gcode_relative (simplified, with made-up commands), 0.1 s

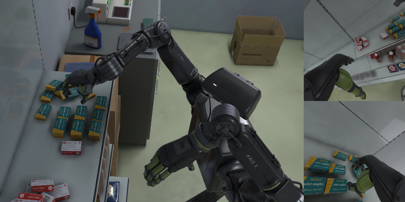R 544 -183 1313, 14 -5 -99, 78 -60 14, 47, tips 15 16 124, 24 77 125, 6 78 126, -10 41 64, -22 39 59. L 328 275 1469, 0 0 -100, -100 0 0, 96, tips 15 12 123, 21 -106 124, 4 -106 125, -13 -107 122, -28 -104 102. Base. Camera 559 797 2302, -21 -67 -72, -97 22 8

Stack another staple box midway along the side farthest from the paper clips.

T1 G91 G1 X2.4 Y-7.1 Z0.9 A-0.2 B-1.0 C-3.5 S46.6
